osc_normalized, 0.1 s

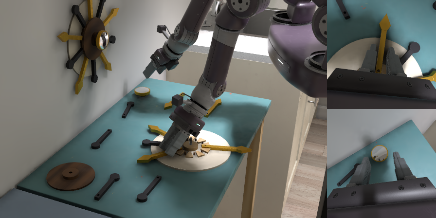R 486 -326 924, 47 -45 -76, -71 -71 -2, 52. L 444 65 845, 56 31 -77, 47 -88 -1, 26. Base. Camera 482 1223 1550, -2 -89 -45, -100 2 1

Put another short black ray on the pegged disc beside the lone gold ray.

[0.000, 0.000, 0.000, 0.000, 0.000, 0.000, -0.10, 0.002, 0.004, 0.031, 0.000, 0.000, 0.000, 0.45, 0.000, 0.000, 0.000]
